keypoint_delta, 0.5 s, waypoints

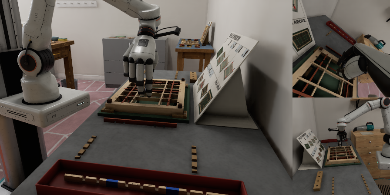R 3 249 767, -1 100 -4, -20 -4 -98, 10, tips 21 51 177, 33 82 178, 9 82 178, -14 57 93, -31 56 83. Camera 314, 0 34 94, 100 0 0

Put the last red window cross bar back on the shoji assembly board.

R476516385501500500505502509t499500500i500500500m500501500r499501501l501499501
